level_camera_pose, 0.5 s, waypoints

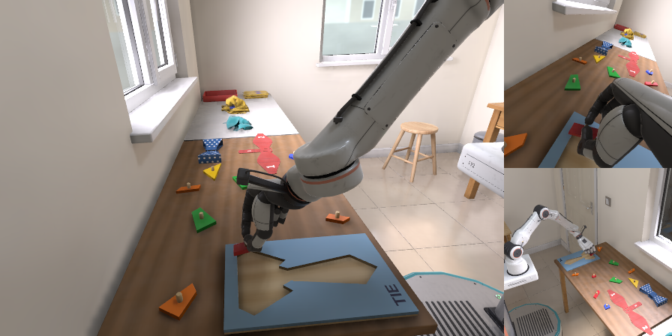R -26 405 474, -34 94 -6, -18 0 98, 0, tips 25 51 155, 26 78 157, 9 64 89, -15 61 80, -31 59 72. Base. Camera 476, -2 43 90, 100 4 0
R493601368466594494482500598000t500500500i500500500m500500500r500500500l500500500 B500500500

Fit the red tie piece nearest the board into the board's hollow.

R513602364469594514542500591000t501507497i501493497r500501500l501500500
